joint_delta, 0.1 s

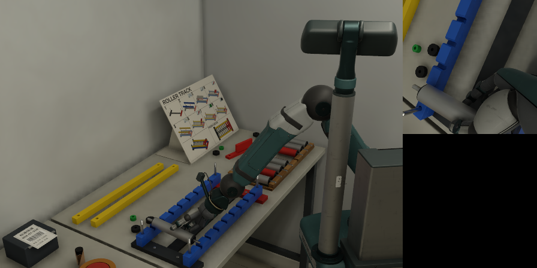R joints -82 26 118 -3 135, 132 589 67, -31 88 -35, 56 -14 -82, 14, tips 22 27 124, 22 67 125, 6 45 62. Torso joints 499. Base. Camera -1103 579 955, 91 -6 -41, -7 -100 -2

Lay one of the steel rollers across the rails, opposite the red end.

R500506505487500486t500529489i499470487m500499501 B500500500
